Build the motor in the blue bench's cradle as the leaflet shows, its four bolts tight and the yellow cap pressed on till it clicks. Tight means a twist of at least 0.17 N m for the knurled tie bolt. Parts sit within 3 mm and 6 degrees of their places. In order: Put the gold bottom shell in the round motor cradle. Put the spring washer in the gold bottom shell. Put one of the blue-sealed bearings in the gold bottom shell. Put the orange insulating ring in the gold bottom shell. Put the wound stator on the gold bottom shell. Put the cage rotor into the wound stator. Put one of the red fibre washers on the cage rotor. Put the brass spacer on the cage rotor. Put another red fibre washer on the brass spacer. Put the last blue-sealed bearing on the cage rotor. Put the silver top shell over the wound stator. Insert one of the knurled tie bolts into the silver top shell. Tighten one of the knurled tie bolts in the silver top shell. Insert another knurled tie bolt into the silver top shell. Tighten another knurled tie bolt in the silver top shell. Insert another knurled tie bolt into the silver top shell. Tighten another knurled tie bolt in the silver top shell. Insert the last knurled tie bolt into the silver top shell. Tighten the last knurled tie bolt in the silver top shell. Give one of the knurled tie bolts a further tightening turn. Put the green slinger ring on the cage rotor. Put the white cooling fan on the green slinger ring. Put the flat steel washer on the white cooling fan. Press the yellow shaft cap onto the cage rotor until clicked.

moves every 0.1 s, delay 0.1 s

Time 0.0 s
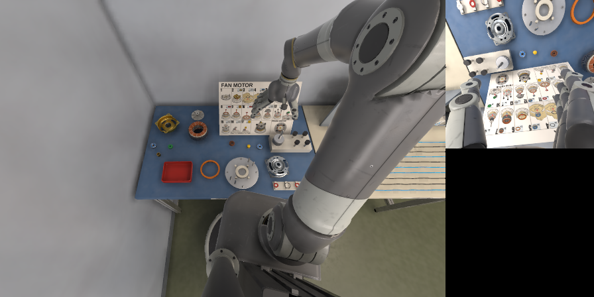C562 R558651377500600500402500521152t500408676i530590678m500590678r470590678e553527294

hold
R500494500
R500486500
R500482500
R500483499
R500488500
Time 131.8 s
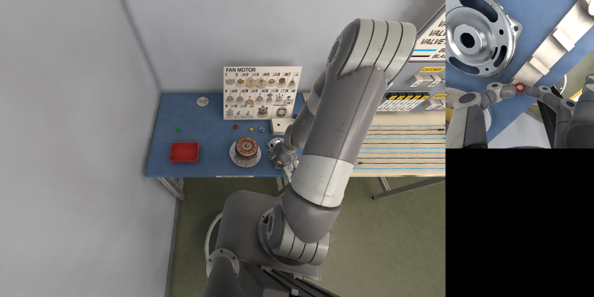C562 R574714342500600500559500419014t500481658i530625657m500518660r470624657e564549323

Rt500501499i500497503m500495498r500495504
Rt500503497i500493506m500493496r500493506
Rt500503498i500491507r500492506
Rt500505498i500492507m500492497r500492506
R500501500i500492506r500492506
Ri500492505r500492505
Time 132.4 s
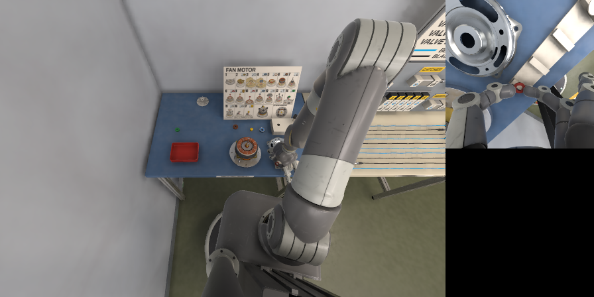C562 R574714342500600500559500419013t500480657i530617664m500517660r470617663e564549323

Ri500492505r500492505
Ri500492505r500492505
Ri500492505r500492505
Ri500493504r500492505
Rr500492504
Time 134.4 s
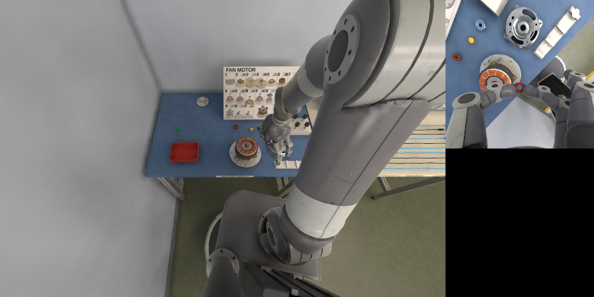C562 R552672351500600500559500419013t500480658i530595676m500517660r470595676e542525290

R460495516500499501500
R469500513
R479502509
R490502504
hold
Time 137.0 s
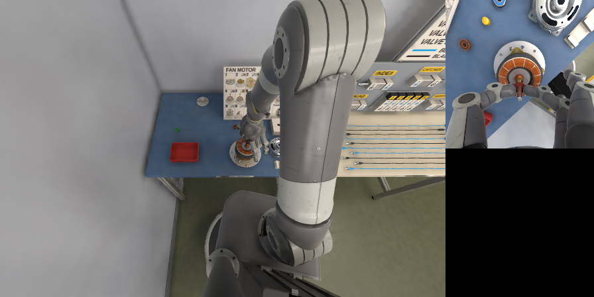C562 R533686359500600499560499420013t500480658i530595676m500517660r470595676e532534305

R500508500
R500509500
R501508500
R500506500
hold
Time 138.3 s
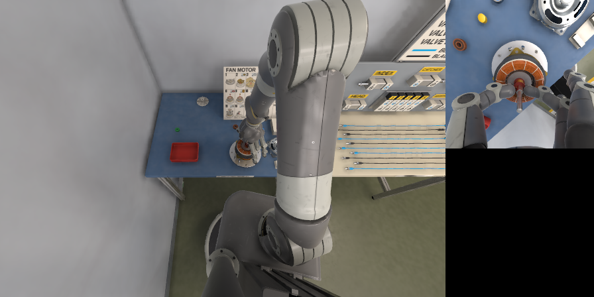C562 R532691359499600499560500420016t500479658i530595676m500518660r470595676e531537310

Ri500520489r500522487
Ri500520488r500520487
Rt500499500i500515489r500511491
Ri500510492r500509493
R501495500r500509492
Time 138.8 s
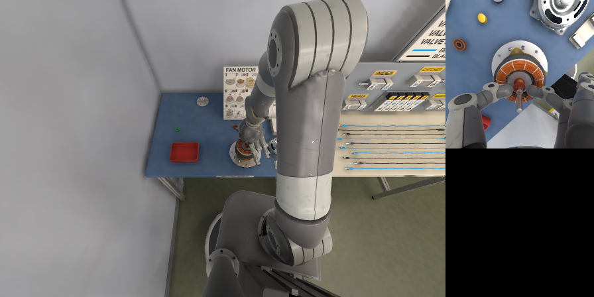C562 R532691359499600499560500420026t500474658i530619662m500524660r470616664e531537310

R501487500i500505496
R500478500r500505496
R500470499r500505496
R500469499i500502498r500503497
R500475500r500501499
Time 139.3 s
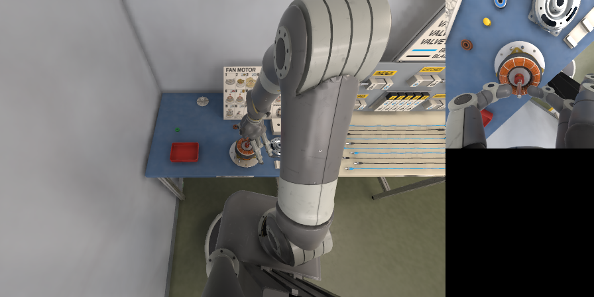C562 R533682359499600499560500420026t500474658i530623659m500524660r470624658e532532302

R500485501r500501499
hold
hold
R500500500
hold
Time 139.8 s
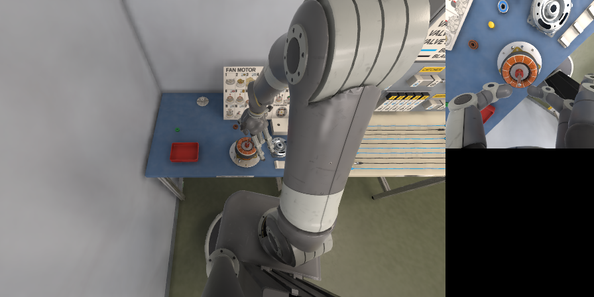C562 R533675359499600499560500420026t500474658i530623659m500524660r470623659e533529297

hold
hold
R502494502500496498500
R506488506501492497500
R511488511501487497500
R516491515501483496500
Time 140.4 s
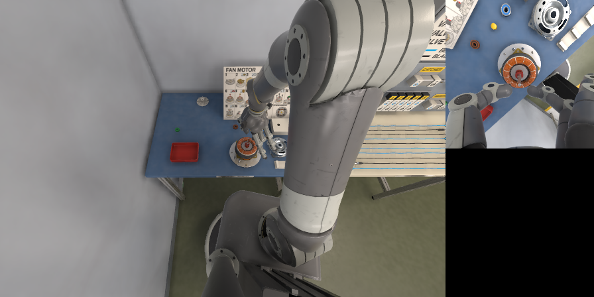C562 R534672360502600500564499423026t500474658i530623659m500524660r470623659e534528296

R517496518502483495500
R515500516503484495500
R510503511502487496500
R506504505501492498500
R503502502501496499500
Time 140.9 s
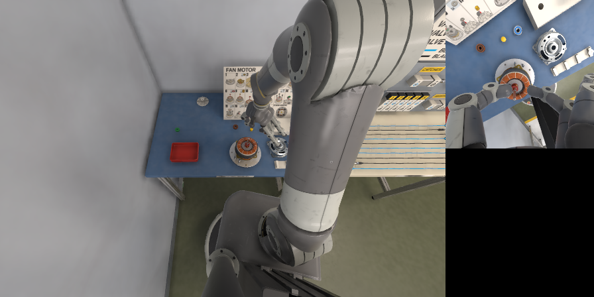C562 R542670369509600504584495446026t500474658i530623659m500524660r470623659e535529298

hold
R500500500
hold
R500500500
hold
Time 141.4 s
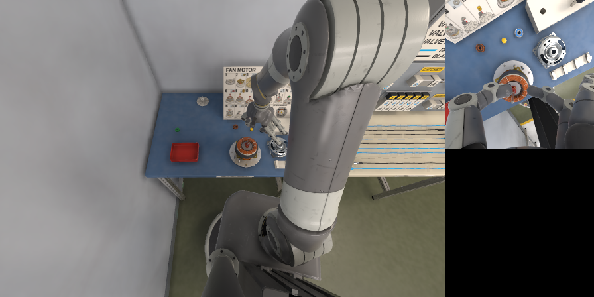C562 R542671369509599506586495449026t500474658i530623659m500524660r470623659e535530299

hold
hold
hold
Rt500504502i500498502m500499502r500498502
Rt500519509i500479515m500496512r500479515
Rt500540511i500432531m500491523r500431531
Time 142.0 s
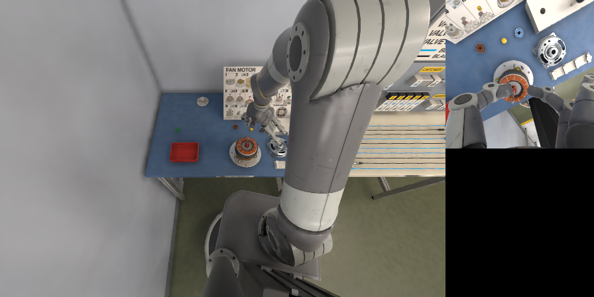C562 R542671369509599506586495449026t500475658i530622659m500524661r470622659e535530298

Rt500558503i500406527m500491524r500406527
Rt500559490i500427514m500490514
Rt500541486
Rt500531482i500485499m500485499r500486499
Rt500521485m500481499
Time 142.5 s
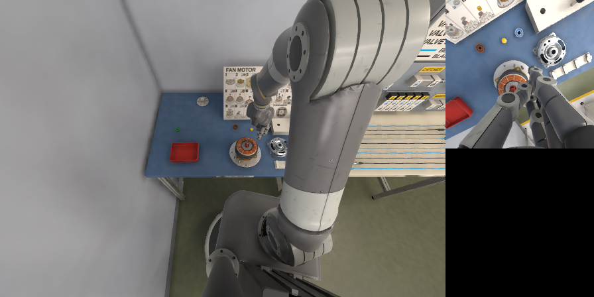C562 R542671369509599506586495449000t500523674i530523691m500538691r470521691e535530298

Rt500517486
R504499504500499500500i500497499m500478499r500499500
R510498512501496499500t500516485i500496499m500477499r500498499
R516504520502490498500t500518484i500495499m500482499
R521516526503483496500t500518484i500497499m500484499
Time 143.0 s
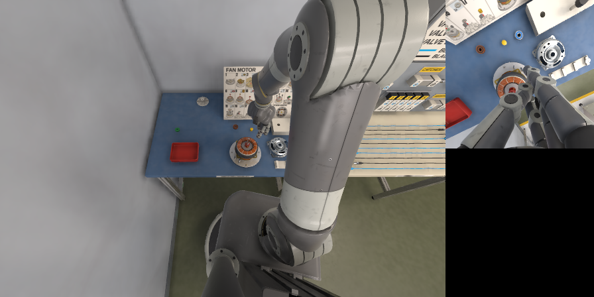C562 R544671371510599506586495450000t500524674i530515690m500540692r470517690e535530299

R521529526504481496500t500519483r500502500
R517539522504483497500t500520481
R512544514504486497500t500518482r500505501e507522533
R507545508503490498500t500521479m500484500r500505501
R503539504503494499500t500517483m500485500
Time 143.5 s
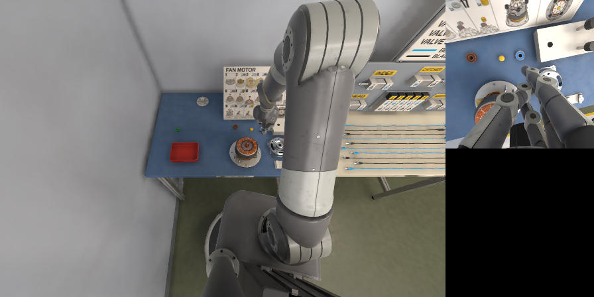C562 R554687384513598515597491479000t500525671i530511689m500540692r470507688e538540315

R501528502502497500500t500514485r500506501
R500516500t500514486m500484500
R501507500m500486500
Rt500515486m500488500
hold
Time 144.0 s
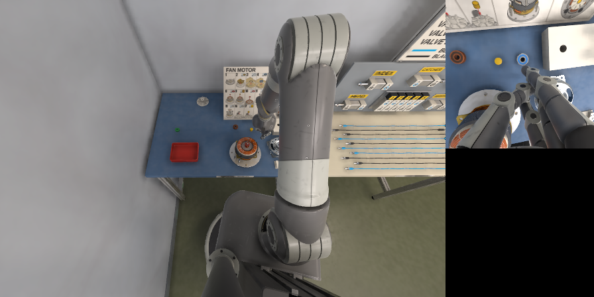C562 R555701385512598518598490484000t500523671i530512689m500541692r470507688e539547324

Rr500505501
Rt500515488
hold
Rt500516487m500489499r500506501
Rt500515488m500489499
Rt500516488m500488499
Rm500486498
Rt500516488m500489498r500505501
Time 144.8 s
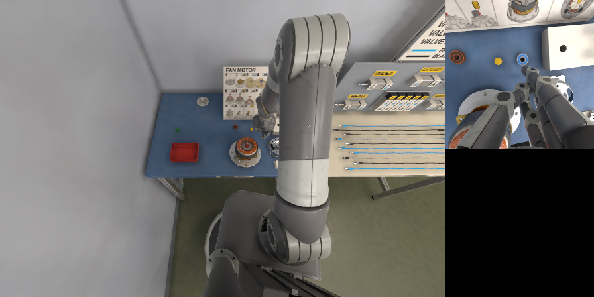C562 R555701385512598518598490484000t500521672i530512689m500541692r470507689e539547324

Rt500516489
R500500501t500516488m500486498
Rm500484498r500506501
Rt500511491m500481498
Rt500512488m500483499
Rt500515486m500481499r500505501
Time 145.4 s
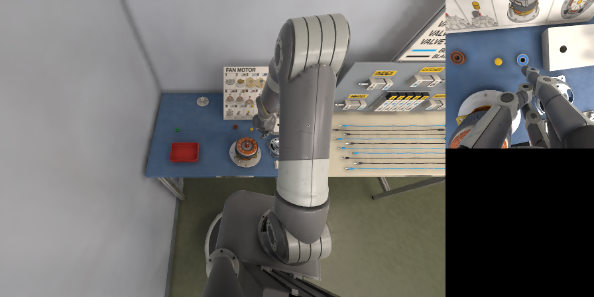C562 R555701385512598518598490484000t500528669i530512689m500540690r470508689e539548324

R500500501t500514487m500485500
R501501509t500511490m500484500
R503503518t500512488r500503500
R504504524t500515486r500503500
R504504527t500511490
R504503528t500513488m500484499
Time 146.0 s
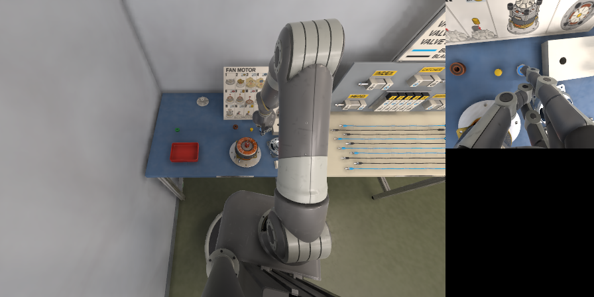C562 R556702393512598518598490484000t500527668i530512689m500542691r470506688e540551327

R504504526t500513489r500506501
R504506521t500511491r500506501
R503508514t500512490m500484498
R501508506t500513490
R500507502t500516486
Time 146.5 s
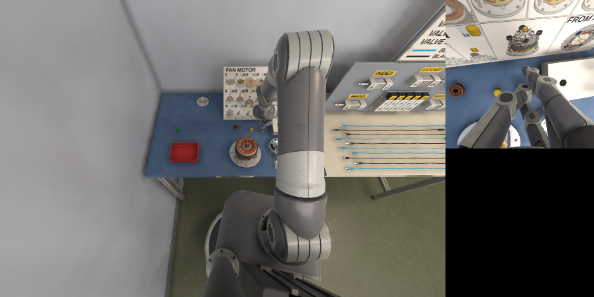C562 R558705404512598517598490484000t500527669i530512689m500540691r470505688e542558334

R500505500t500511491m500482499
R500504500t500511490m500484500
Rt500512488m500483500r500506501
Rt500510490m500483499r500507501
Rt500512489r500508501
Rt500510491r500509501
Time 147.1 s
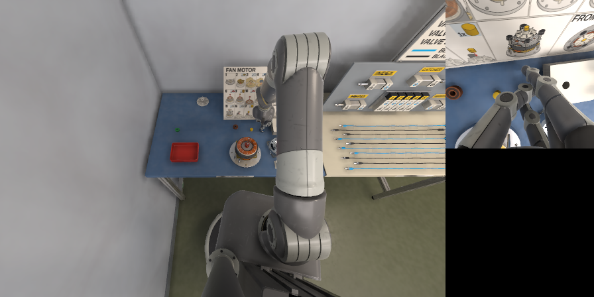C562 R558707405512598518598490484000t500527668i530512689m500541691r470504688e542560335

R499501498t500511491m500483498r500510501
R498501492t500512490m500485499r500511501
R498501484t500515487m500483499r500511501
R497501479t500511491m500482499r500512501
R497501478t500511490m500482499r500512500
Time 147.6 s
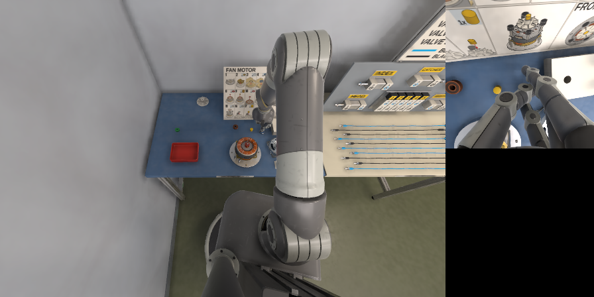C562 R557707401512598518598490485000t500528668i530512689m500541690r470506688e541558334

R497501478t500512489m500484500r500513500
R497501478t500510491m500483499r500513500
R498495483m500484499r500513500
R499487490t500511491m500483498r500506500
R499483496t500515487r500495500
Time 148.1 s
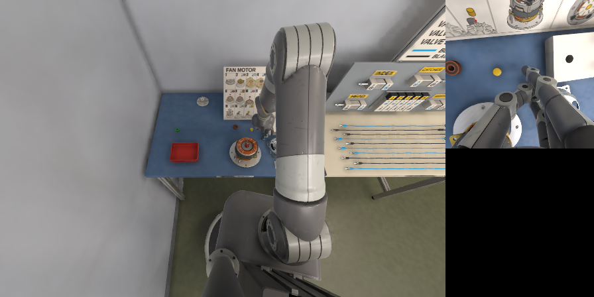C562 R556706390512598518598490484000t500527668i530512689m500541691r470522688e538553329

R500484499t500511491m500485499r500490501
R500490500t500511491m500482499r500490500
Rt500512489m500484500r500494500
Rt500512489r500496499
Rt500510491m500482499r500498500
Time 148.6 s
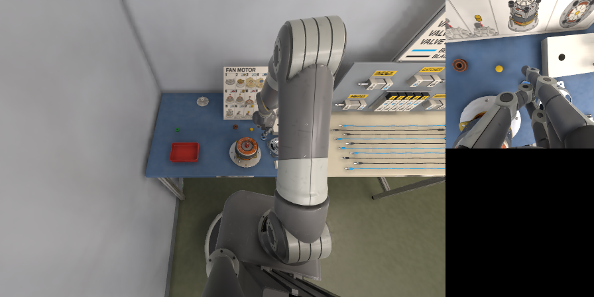C562 R555700390512598518598490484000t500528668i530512689m500542691r470513689e539549325

Rt500512490m500483499
Rt500510492m500483498
Rt500512491
Rt500513490m500483498
Rt500507494i500501500m500480498r500501500
Rt500492504i500515502m500491500r500517502
Rt500457518i500557499m500517500r500557498
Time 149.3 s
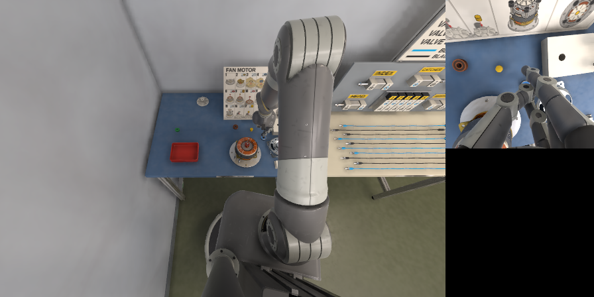C562 R555700390512598518598490484000t500529668i530512689m500541690r470512689e539549326

Rt500417520i500588484m500544493r500588483
Rt500391504i500590470m500551487r500590469
Rt500409490r500557473
Rt500445485m500519492r500527483
Rt500476491m500513494r500514489
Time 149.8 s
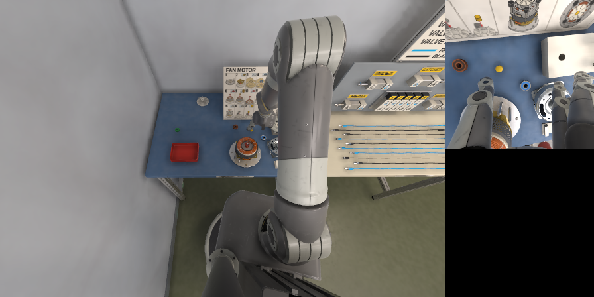C562 R555700390512598518598490484142t500420682i530615665m500585682r470614665e539549326

Ri500507494
R501499500500499500500t500501499i500506495m500496499
R503491500500495500500t500512500m500486500
R505483500499490500500
R509480501498482501500t500509499e534488488
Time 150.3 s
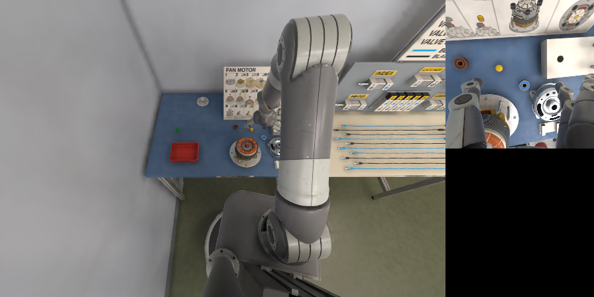C562 R556698390512598518599490490145t500414677i530623658m500583680r470624657e540548324

R512484501497476502500t500507499m500492499
R514488502497473502500t500507499m500491499
R512492500497473501500t500507499m500490499
R509494499497476501500t500507500m500489500
R507496499497480501500t500507500m500488500
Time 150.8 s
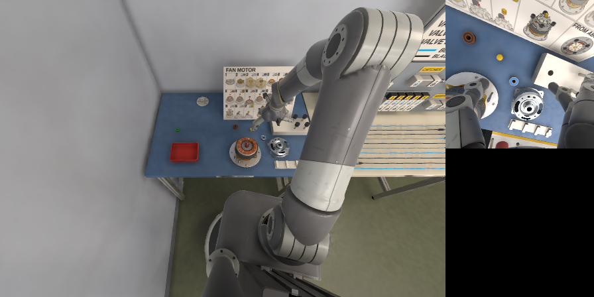C562 R562690390502599516593492536120t500425676i530623658m500569678r470625657e559544319

R505498499497483501500t500507500m500488500
R503499499498485500500t500508500m500488500
R502500498498487500500t500508500m500488500
R502500498498488500500t500509500m500488497
R502500498498488500500t500509500m500488492
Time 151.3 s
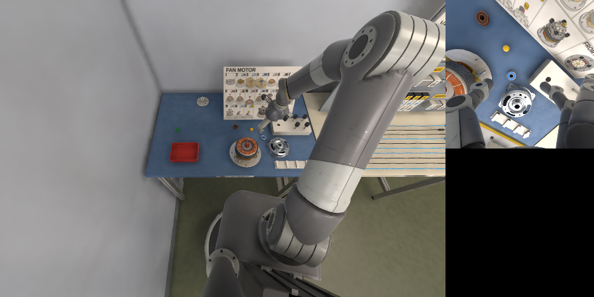C562 R564690389497599512578495563092t500435676i530623658m500551678r470625657e569545318

R501500498499488500500t500510500m500487485
R500501498499488500500t500510500m500488486
R499501497498487499500t500509500m500490490
R500501497498486499500t500511493m500491496
R499501497498485499500t500512489m500497499
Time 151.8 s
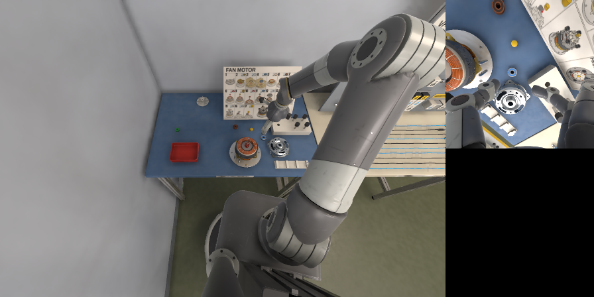C562 R564690388496600509562496578062t500447676i530623658m500532661r470625657e572546318

R497502496498483499500t500512485m500497500
R495504496498479499500t500513487m500498500
R493507495498476498500t500510492
R492509494498474497500t500507497
R490514494498473497500t500499502m500498499e503510509
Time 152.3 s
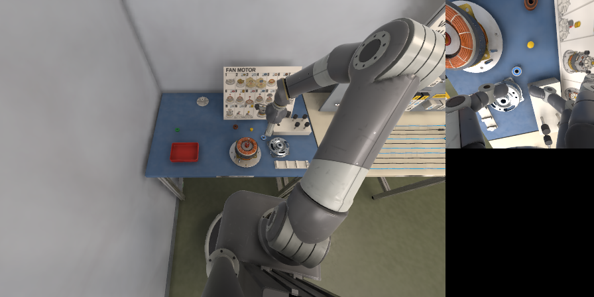C562 R562692386496600504529498596037t500467658i530623658m500527660r470625657e575548319

R490519495498475498500i500499501m500491496r500496503
R493521496499483498500t500501500i500501499m500501500r500500499
R495519498499491499500t500504498m500502501r500501499
R497511499500496499500i500502498
Rt500503499m500502501
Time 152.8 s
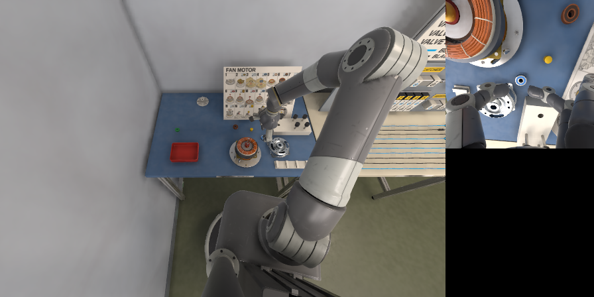C562 R558702383500600499491501600032t500469658i530623659m500525660r470624657e575554325

hold
Ri500503497
hold
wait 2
R504497501500503500500
R507495503500506500500
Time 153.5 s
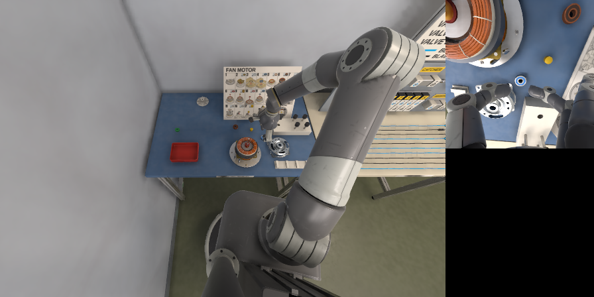C562 R558702383500600500490500600032t500471658i530622659m500526660r470625657e575555325

R508499503500506500500
R507504502500505500500
R504505501
R501502500500501500500
hold
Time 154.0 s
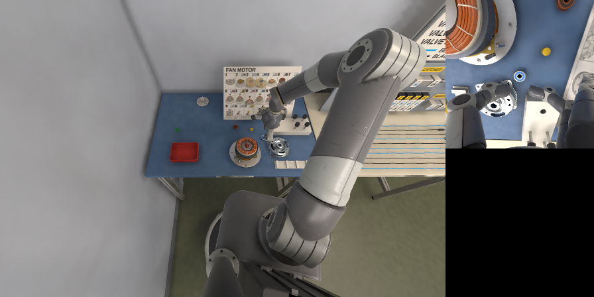C562 R561702384500600500499500600032t500471658i530622659m500526660r470625657e576555325

hold
hold
hold
hold
R499510500
R499520501
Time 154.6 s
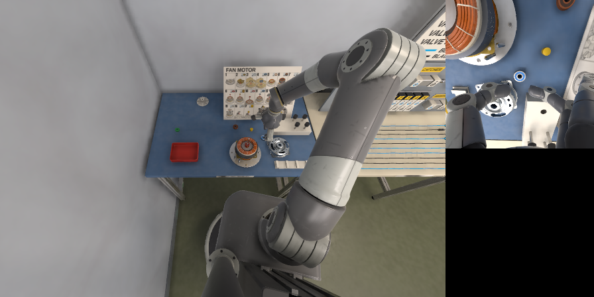C562 R561703385500600500500500600032t500471658i530622659m500526660r470625657e575555326

R500526501
R500526501
R499520499
R500512499
R500505500
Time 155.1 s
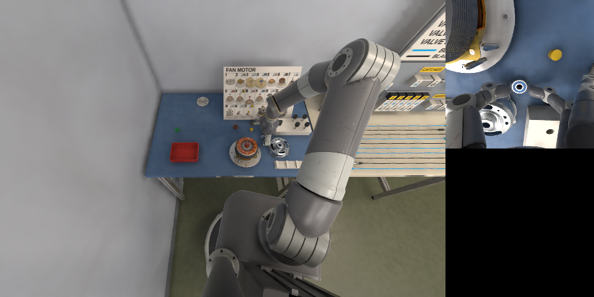C562 R561715384500600500500500600032t500471658i530622659m500526660r470625657e575563332

hold
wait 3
Rt500505500i500502498m500495500
hold
Rm500495500
Rt500503500i500503497m500495500
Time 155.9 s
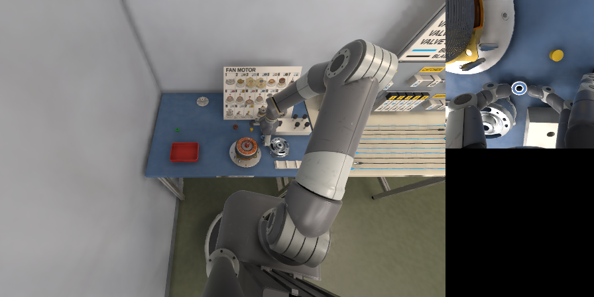C562 R561716385500600500500500600026t500474658i530622660m500523660r470625657e575564333

Rt500499500m500499500
Rt500500499i500502498m500496498r500497503
Rt500502498i500498501m500493496r500493506
Rt500504497i500494505m500493496r500493506
Rt500505498i500493505m500492497r500492506
Ri500495504r500492506
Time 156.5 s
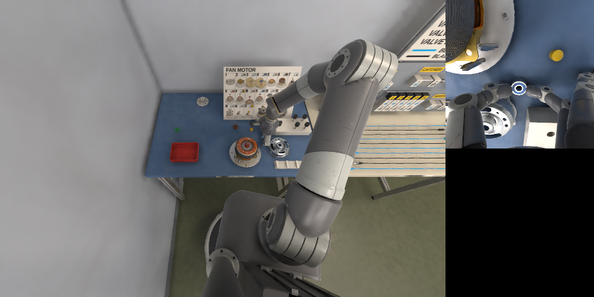C562 R561716385500600500500500600023t500474658i530616665m500521660r470619662e575564333

Ri500496503r500492506
Ri500494504r500492505
Ri500496503r500492505
Rr500492505
Ri500497502r500492505
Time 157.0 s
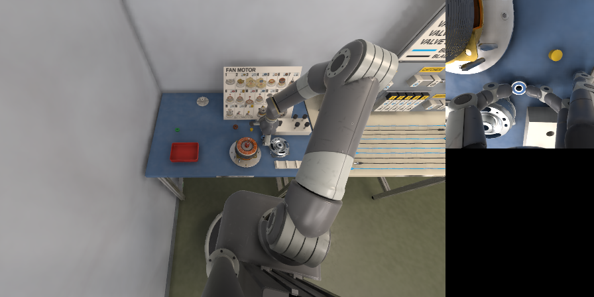C562 R561716385500600501500499600023t500474658i530610669m500521660r470609669e575564333

R499494499
R499482498
R498468498r500495503
R497455497
R495448494
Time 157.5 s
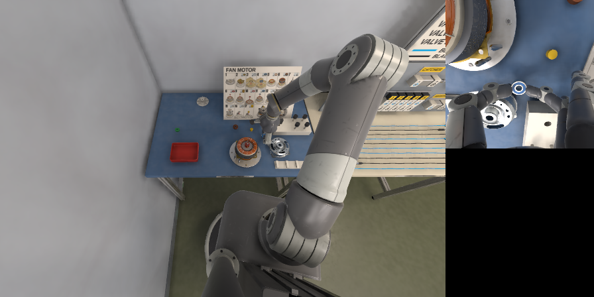C562 R560708384500600501500499600023t500474658i530607671m500521660r470601674e574558328

R491446492e498468469
R487448488499501501500
R483451484
R478455479499501500500
R472462473
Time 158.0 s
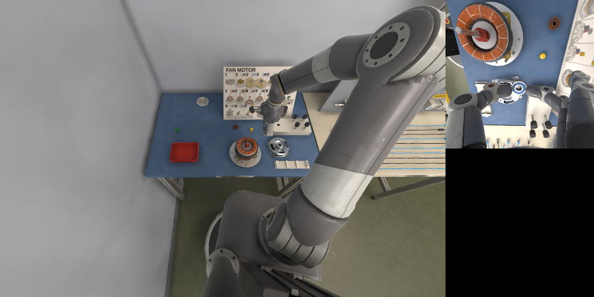C562 R554680378500600501501499600023t500474658i530607671m500521660r470600675e571540311

R468471470499501500500
R466481467
R469490470499501501500
R476498478
R487502487
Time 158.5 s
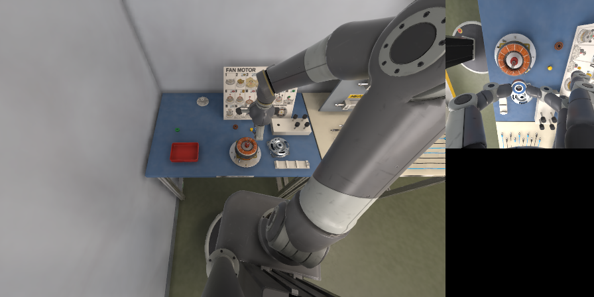C562 R538666362500600501502499600023t500474658i530607671m500521660r470600675e560528294

R495502495
hold
hold
hold
hold
hold
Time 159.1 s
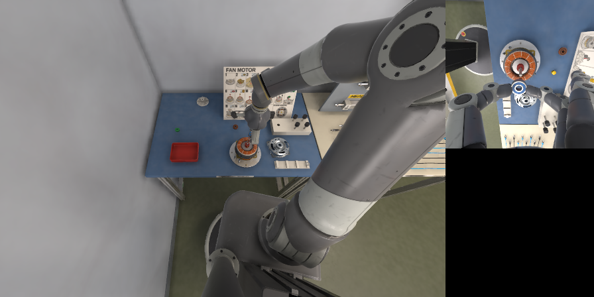C562 R534667359500600500503500600023t500474658i530607671m500521660r470600675e558527293

hold
R496510502
R493520503499500499500
R494520503
R497514501
R499509499
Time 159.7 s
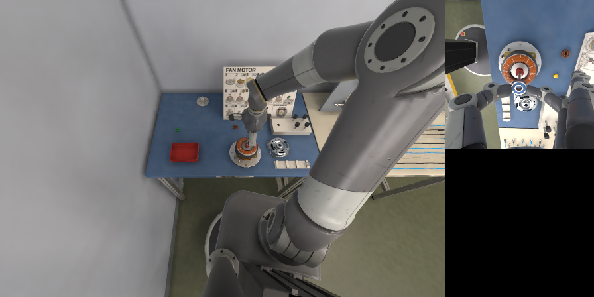C562 R532673359500600499503501600023t500474658i530607671m500521660r470600675e559530299

R501506499
R500503501501500500500
hold
hold
hold
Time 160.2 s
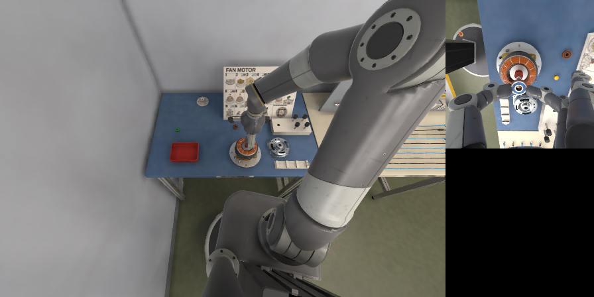C562 R532676360500600500503500600023t500474658i530607671m500521660r470600675e559532302

R500508500
R500516500
R500519500
R501518500
R500513499
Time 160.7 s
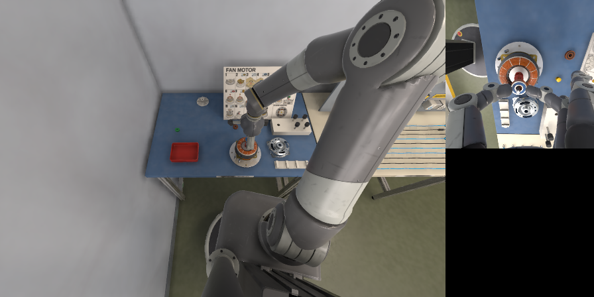C562 R532682360500600500503500600023t500474658i530607671m500521660r470600675e559534306

R500508499
R500507500e503505506
R500509500
R500508500
R500505500
